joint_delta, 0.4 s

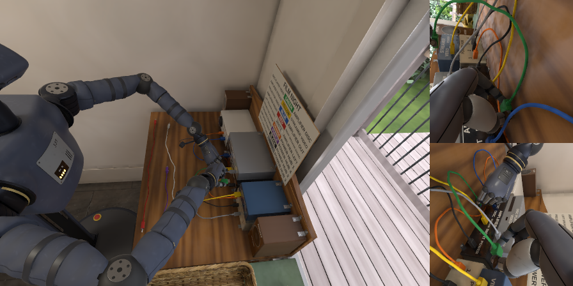R joints 92 26 -108 87 72 -21 -28, 651 8 139, 65 4 -76, -2 100 4, 7, tips 13 31 124, 15 61 126, 7 45 64, -10 43 57, -22 41 52. L joints 78 42 -109 78 124 -12 -95, 665 178 14, 63 2 -78, -6 100 -2, 6, tips 15 -33 125, 15 -62 126, 7 -45 63, -11 -43 56, -22 -42 51. Torso joints 677. Base. Camera 501 -439 870, 14 66 -74, 99 -12 9

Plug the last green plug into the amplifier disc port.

R500499500499501500499493t500508498i501490497m500500500r500500500l500500500 L494499506496501498495508t500507500i500495499m499502508r500503509l501503507 B500500500
